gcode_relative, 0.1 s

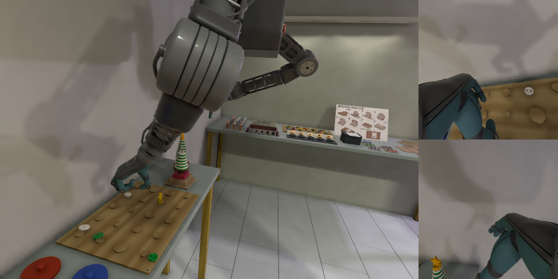R 259 -304 266, 31 52 -79, 95 -20 24, 96, tips 15 -12 123, 21 106 124, 4 106 125, -13 107 122. L 296 259 94, 0 -15 -99, -90 -44 7, 24, tips 16 -20 107, 16 -74 107, 6 -43 74, -10 -40 66. Base. Camera -83 799 479, 24 -92 -30, -96 -27 7

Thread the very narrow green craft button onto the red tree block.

T2 G91 G1 X3.1 Y21.6 Z-8.1 A1.0 B0.3 C4.2 S23.7
